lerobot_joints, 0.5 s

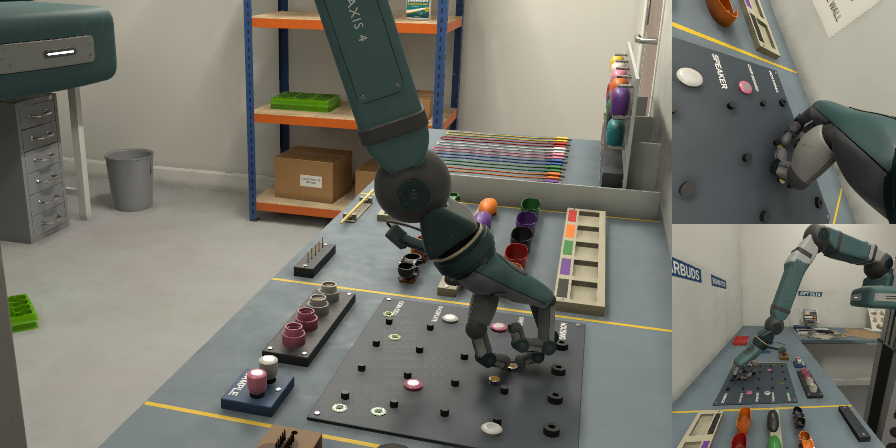R joints -34 74 86 -19 -19, 564 340 804, 16 -13 -98, 66 76 0, 1, tips 18 34 107, 19 56 108, 6 44 70. Torso joints 792. Camera 861 -394 1227, -56 77 -32, 81 59 1
{"j1.pos": -33.7, "j2.pos": 74.1, "j3.pos": 86.4, "j4.pos": -19.3, "j5.pos": -19.3, "grip.pos": 1, "thumb_x.pos": 17.8, "thumb_y.pos": 34.0, "thumb_z.pos": 106.5, "index_x.pos": 19.1, "index_y.pos": 55.5, "index_z.pos": 108.2, "middle_x.pos": 6.3, "middle_y.pos": 43.8, "middle_z.pos": 69.7, "t1.pos": 791.9}

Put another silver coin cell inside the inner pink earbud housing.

{"j1.pos": -33.8, "j2.pos": 70.3, "j3.pos": 90.2, "j4.pos": -19.3, "j5.pos": -19.3, "grip.pos": 0, "thumb_x.pos": 18.8, "thumb_y.pos": 40.0, "thumb_z.pos": 103.2, "index_x.pos": 20.0, "index_y.pos": 49.8, "index_z.pos": 104.9, "middle_x.pos": 6.3, "middle_y.pos": 43.9, "middle_z.pos": 64.8, "t1.pos": 791.9}
